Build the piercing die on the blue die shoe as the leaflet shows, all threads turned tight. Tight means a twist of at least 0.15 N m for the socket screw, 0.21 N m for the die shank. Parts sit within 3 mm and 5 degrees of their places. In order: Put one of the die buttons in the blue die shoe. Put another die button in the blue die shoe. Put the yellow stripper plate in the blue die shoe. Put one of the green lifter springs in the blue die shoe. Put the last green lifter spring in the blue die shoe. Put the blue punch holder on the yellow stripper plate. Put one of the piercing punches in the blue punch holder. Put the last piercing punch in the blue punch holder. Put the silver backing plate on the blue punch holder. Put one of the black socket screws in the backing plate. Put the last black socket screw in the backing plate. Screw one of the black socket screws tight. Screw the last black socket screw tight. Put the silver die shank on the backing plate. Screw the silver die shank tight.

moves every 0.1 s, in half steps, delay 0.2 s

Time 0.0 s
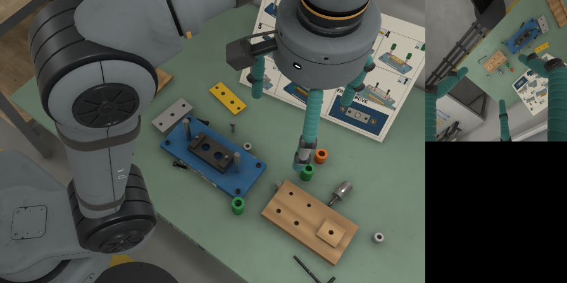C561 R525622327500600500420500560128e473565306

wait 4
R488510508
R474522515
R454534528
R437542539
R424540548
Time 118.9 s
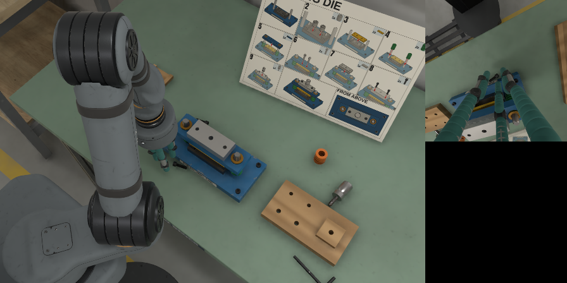C561 R461726363501600499406501533030e459598339

hold
hold
hold
hold
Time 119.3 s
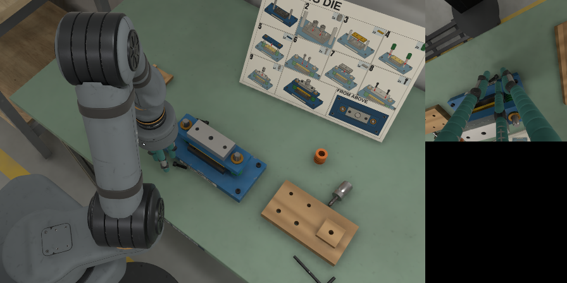C561 R460727363500600500406500533030e460599339

hold
R502516499
R503530498e505520518
R503532501e506528516
R501526502e503522512
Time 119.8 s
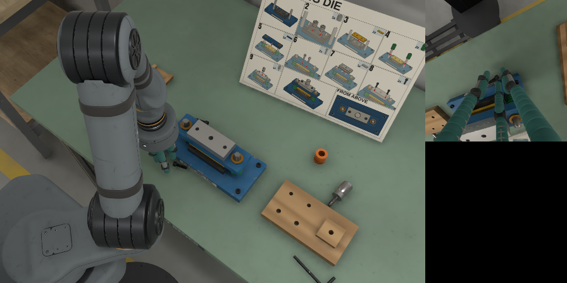C561 R461729363500600500406500533030e460599341

R500520500e502516511
R500514500e502510499
R500506500
hold
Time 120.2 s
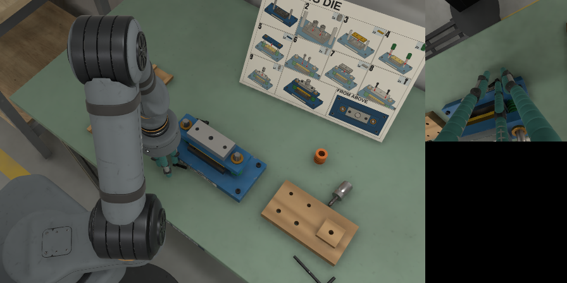C561 R461734363500600500406500533030e461604344

hold
hold
hold
hold
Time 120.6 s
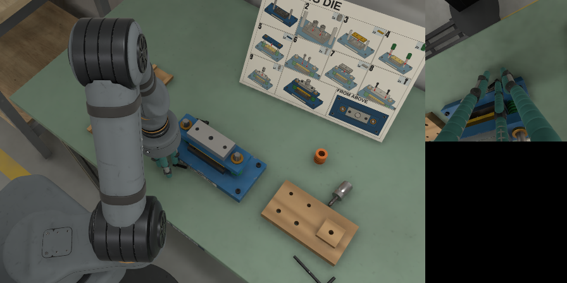C561 R461735363500600500406500533030e461605344

hold
hold
R499504498
R499506498
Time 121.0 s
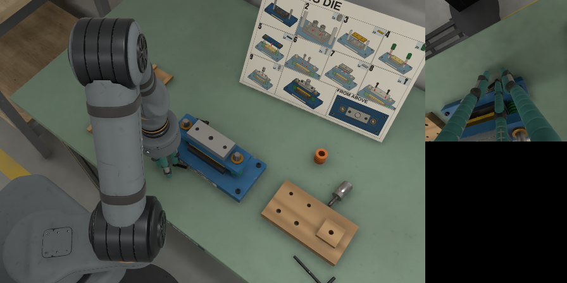C561 R461735363500600500406500533030e461605344

hold
R501506497
hold
hold
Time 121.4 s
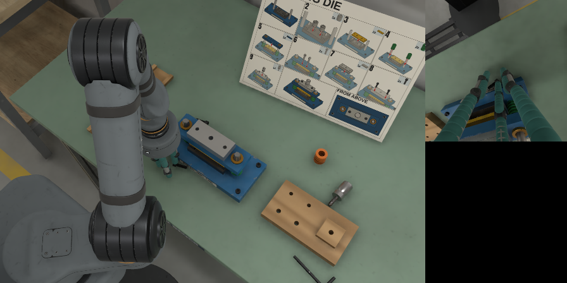C561 R461735363500600501406500533030e461605344

R498506497
R489506498e495506496
R482506498e489508495
R474506498e487508499
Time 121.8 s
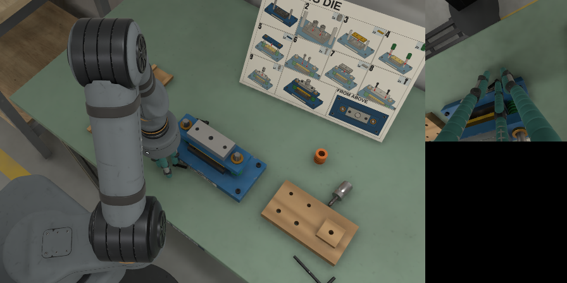C561 R461735363500600501406500533031e461605344

R471506500
R470508498
R474506498e484506498
R478500500e488504493
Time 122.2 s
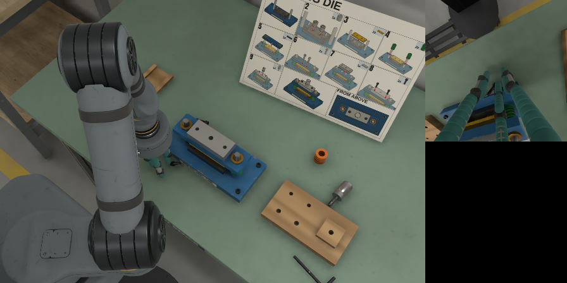C561 R456735363501600500406501533030e457606342

R480498499e489500495
R486500500e493500500
Re498502497
hold
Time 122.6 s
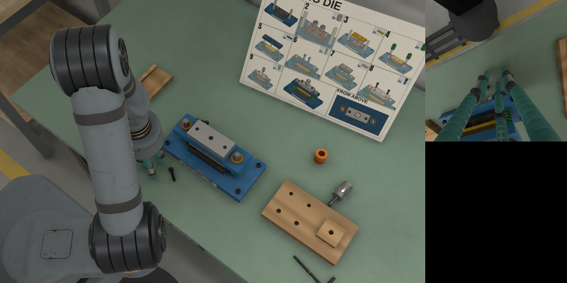C561 R451736363500600500406500533030e454607342

hold
hold
R501496502
R500482500
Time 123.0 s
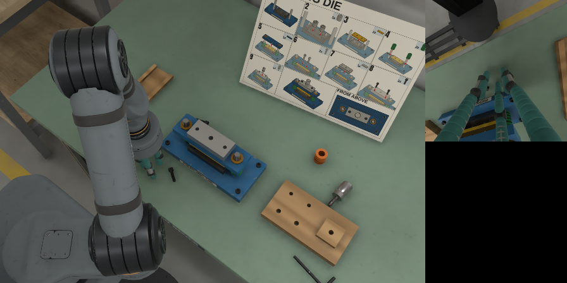C561 R451736363500600500406500533030e454607341

R502468499500504500500
R506468498500522500500
R512476499500540500500
R514484500500552500500
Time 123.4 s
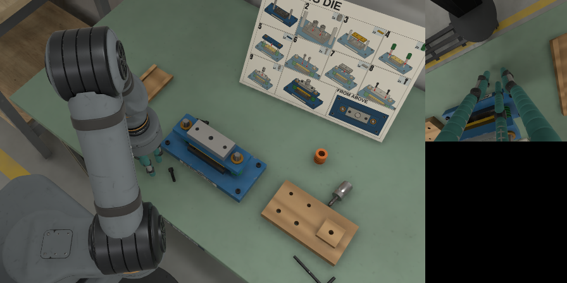C561 R451731363500600500407500536030e455604338

R514490500498556501500
R516494499500556500500
R516496499500556500500
R513496498500554500500
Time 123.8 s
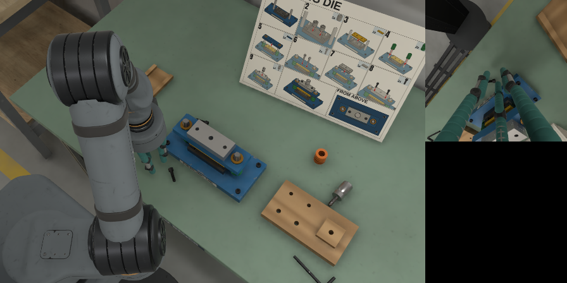C561 R454728363500600500428500569030e457602335

R514496500500548500500
R510498501500536500500
R506498498500522500500
R502498499500510500500
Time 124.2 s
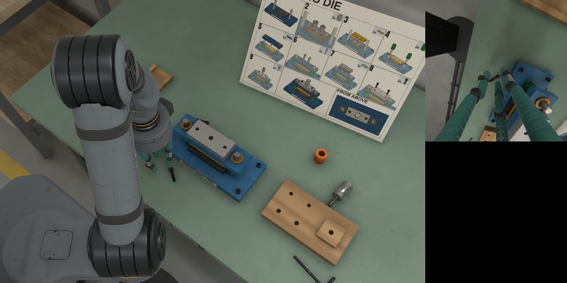C561 R457727362500600500460500591030e459602333

R500500500
hold
hold
R500500500
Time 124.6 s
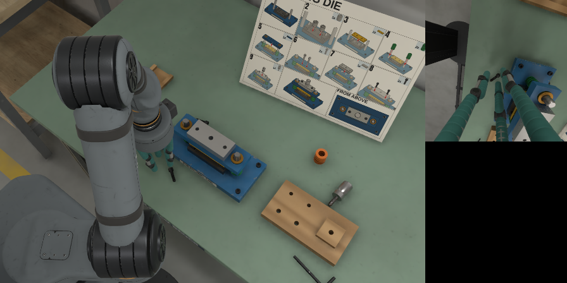C561 R458727362499600500466500594030e459602333

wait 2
R511514502500502500500
R521528506499504498500
R520538508500504500500
R514542507
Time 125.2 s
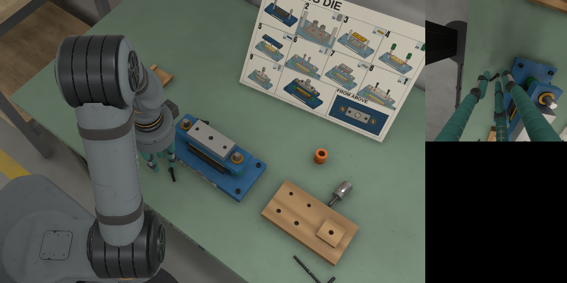C561 R459729363500600500467500594030e460602334

R508534502502502499500
R504522499
R500512500
hold
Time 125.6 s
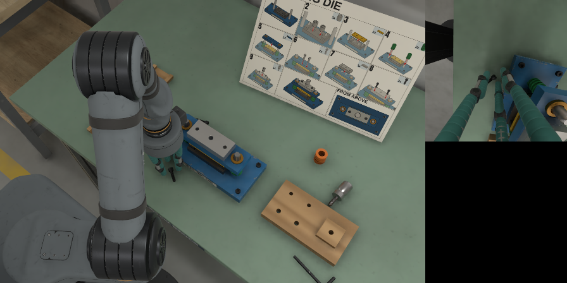C561 R462737364500600500469500595030e462608340

hold
hold
R499500498500500500469
hold
hold
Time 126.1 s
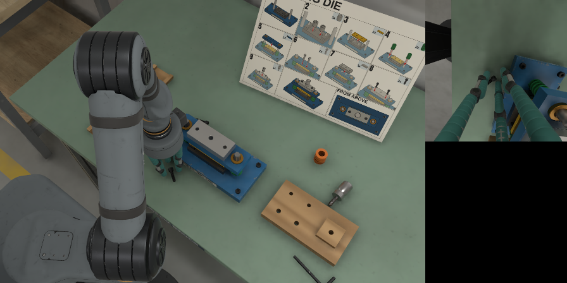C561 R462738364500600500469500595030e462609341

hold
hold
hold
hold
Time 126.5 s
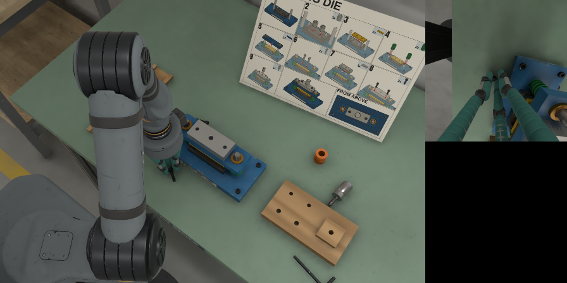C561 R462738364500600500469500595016e461609341

hold
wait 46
R502496499
R502480499
R501460502
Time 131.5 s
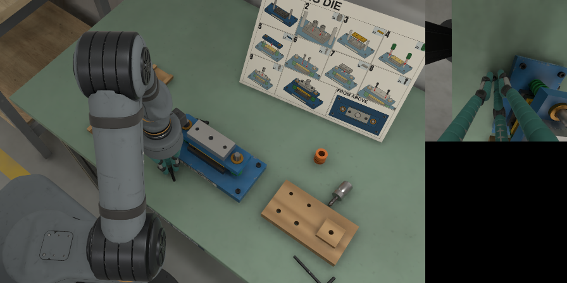C561 R462738364500600500469500595015e462609341

R503432501501498502500
R507410500505496504500
R514394500511496509500
R521392498517492515500
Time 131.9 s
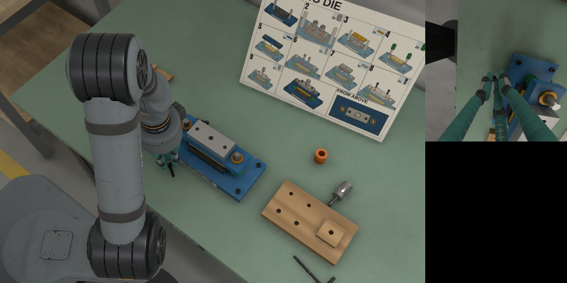C561 R462729364500600501468499595015e462603334

R531412499527488523500
R539434500535486527500
R544452502541484528500
R545466503543482529500
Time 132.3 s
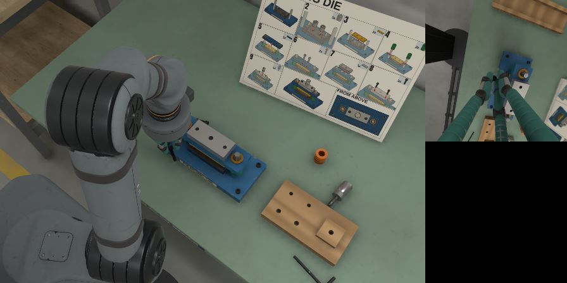C561 R467707364489598515464482591015e464594311

R547478502546482532500e565532471
R552486502548482533500
R552492499548482533500
R552496499548484533500
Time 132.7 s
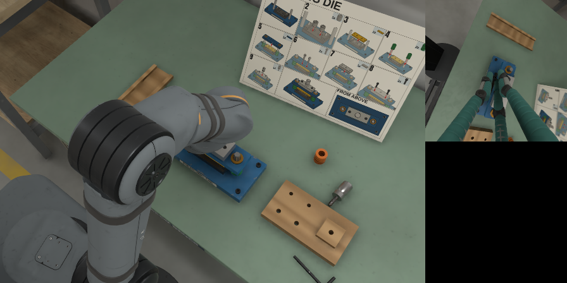C561 R476699364464584540461448576015e474597301

R552500499548484533500
R551502497548482533500
R547504495546482532500
R544506497543484532500
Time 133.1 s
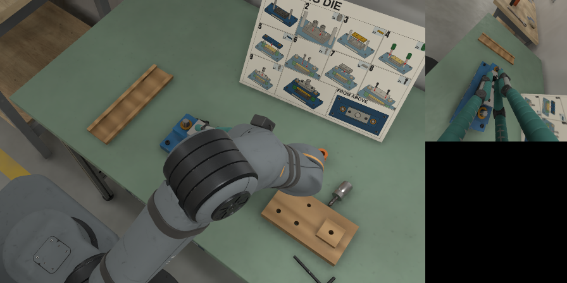C561 R487697364439554559470416546015e498614300

R535512498536488524500
R525518498524492518500
R513516498514494510500
R504508499506498506500
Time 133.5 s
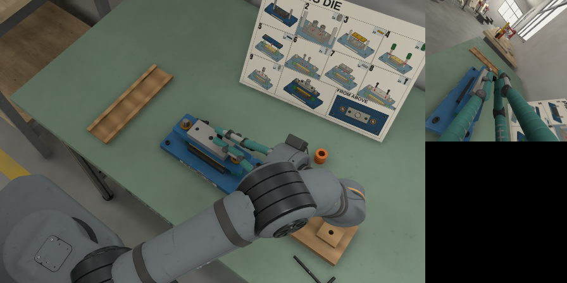C561 R497698364424519562486402513015e518639302

R500502500501500502500
hold
hold
hold
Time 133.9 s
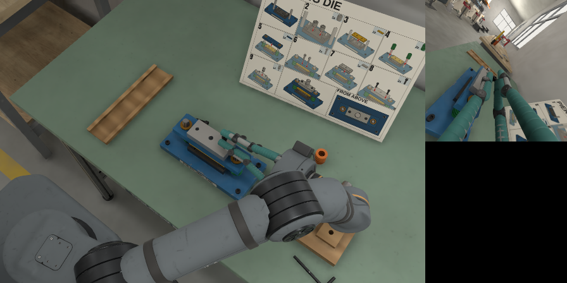C561 R499700363422511561491401506015e521647304

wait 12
R498504501
R498508501
R499510503498500501500
R499510503
